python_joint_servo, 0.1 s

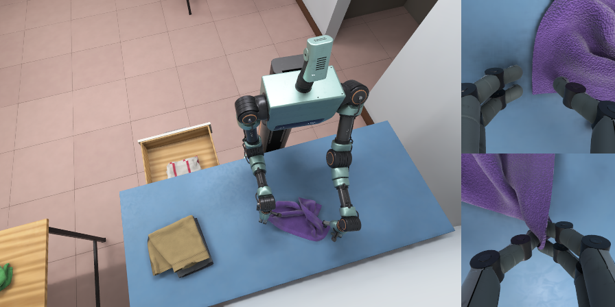R joints 4 -7 102 -6 -100 25, 461 -204 872, 10 1 -99, 89 -44 9, 0, tips 0 -5 146, 12 7 146, -12 6 146. L joints 34 -8 52 -2 -88 51, 579 143 829, -4 -8 -100, -69 -72 9, 32, tips 0 25 146, 12 -25 147, -12 -24 146. Torso joints 812. Base. Camera 682 -376 2301, -40 3 -91, 16 99 -4
right.servo_j([0.071, -0.116, 1.788, -0.111, -1.750, 0.437])
right.gripper.move(0.000)
right.move_thumb(0.000, -0.005, 0.146)
right.move_index(0.012, 0.007, 0.146)
right.move_middle(-0.012, 0.006, 0.146)
left.servo_j([0.598, -0.140, 0.901, -0.028, -1.530, 0.894])
left.gripper.move(0.032)
left.move_thumb(0.000, 0.025, 0.146)
left.move_index(0.012, -0.025, 0.147)
left.move_middle(-0.012, -0.024, 0.146)
torso.move(0.812)
base.move(0.000, 0.000, 0.000)

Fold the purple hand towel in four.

right.move_thumb(0.000, 0.023, 0.127)
right.move_index(0.012, -0.014, 0.135)
right.move_middle(-0.012, -0.015, 0.135)
left.servo_j([0.605, -0.138, 0.859, -0.027, -1.494, 0.896])
left.gripper.move(0.033)
left.move_middle(-0.012, -0.025, 0.146)
base.move(0.000, 0.000, -0.001)
